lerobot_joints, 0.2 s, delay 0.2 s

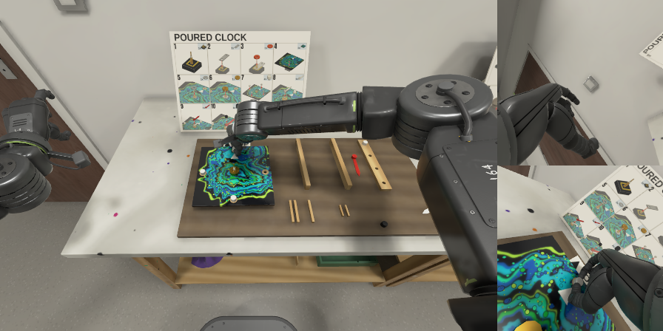R joints 95 15 -110 89 58 -52 71, 574 40 40, 1 0 -100, 94 35 1, 4, tips 17 27 90, 15 49 92, 5 38 53, -8 36 47, -19 35 42. L joints 112 95 -123 135 -16 -62 99, 505 406 216, 77 27 -57, -54 -20 -82, 45, tips 13 0 102, 13 -79 103, 5 -37 62, -8 -34 55, -18 -33 51. Torso joints 683. Base. Head 0 50. Camera 130 2 499, 64 0 -77, 0 -100 0
{"right_j1.pos": 94.8, "right_j2.pos": 14.9, "right_j3.pos": -110.4, "right_j4.pos": 89.1, "right_j5.pos": 57.9, "right_j6.pos": -52.1, "right_j7.pos": 70.5, "right_grip.pos": 5, "right_thumb_x.pos": 16.6, "right_thumb_y.pos": 27.0, "right_thumb_z.pos": 90.4, "right_index_x.pos": 15.4, "right_index_y.pos": 48.8, "right_index_z.pos": 92.1, "right_middle_x.pos": 5.3, "right_middle_y.pos": 38.0, "right_middle_z.pos": 52.6, "right_ring_x.pos": -8.1, "right_ring_y.pos": 36.2, "right_ring_z.pos": 46.8, "right_little_x.pos": -18.6, "right_little_y.pos": 35.4, "right_little_z.pos": 42.5, "left_j1.pos": 111.9, "left_j2.pos": 94.7, "left_j3.pos": -123.3, "left_j4.pos": 134.9, "left_j5.pos": -15.7, "left_j6.pos": -61.5, "left_j7.pos": 99.2, "left_grip.pos": 56, "left_thumb_x.pos": 12.9, "left_thumb_y.pos": 0.1, "left_thumb_z.pos": 101.7, "left_index_x.pos": 13.1, "left_index_y.pos": -78.7, "left_index_z.pos": 103.0, "left_middle_x.pos": 5.2, "left_middle_y.pos": -36.6, "left_middle_z.pos": 62.2, "left_ring_x.pos": -8.2, "left_ring_y.pos": -33.9, "left_ring_z.pos": 55.4, "left_little_x.pos": -18.2, "left_little_y.pos": -33.0, "left_little_z.pos": 50.6, "t1.pos": 683.5, "forward.pos": 0.0, "left.pos": 0.0, "turn_left.pos": 0.0, "pan.pos": 0.0, "tilt.pos": 50.0}

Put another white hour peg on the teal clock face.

{"right_j1.pos": 94.2, "right_j2.pos": 14.7, "right_j3.pos": -110.5, "right_j4.pos": 88.5, "right_j5.pos": 58.1, "right_j6.pos": -51.8, "right_j7.pos": 70.2, "right_grip.pos": 13, "right_thumb_x.pos": 16.1, "right_thumb_y.pos": 21.1, "right_thumb_z.pos": 91.4, "right_index_x.pos": 13.9, "right_index_y.pos": 55.3, "right_index_z.pos": 91.9, "right_middle_x.pos": 5.3, "right_middle_y.pos": 37.5, "right_middle_z.pos": 53.2, "right_ring_x.pos": -8.2, "right_ring_y.pos": 36.4, "right_ring_z.pos": 46.8, "right_little_x.pos": -18.3, "right_little_y.pos": 35.4, "right_little_z.pos": 42.4, "left_j1.pos": 111.9, "left_j2.pos": 94.6, "left_j3.pos": -123.3, "left_j4.pos": 134.7, "left_j5.pos": -15.7, "left_j6.pos": -61.5, "left_j7.pos": 99.2, "left_grip.pos": 56, "left_thumb_x.pos": 13.5, "left_thumb_y.pos": -0.7, "left_thumb_z.pos": 101.8, "left_index_x.pos": 13.2, "left_index_y.pos": -78.7, "left_index_z.pos": 102.9, "left_middle_x.pos": 5.2, "left_middle_y.pos": -36.4, "left_middle_z.pos": 62.8, "left_ring_x.pos": -8.3, "left_ring_y.pos": -33.7, "left_ring_z.pos": 55.7, "left_little_x.pos": -18.0, "left_little_y.pos": -32.7, "left_little_z.pos": 50.3, "t1.pos": 683.3, "forward.pos": 0.0, "left.pos": 0.1, "turn_left.pos": 0.0, "pan.pos": 0.0, "tilt.pos": 50.0}
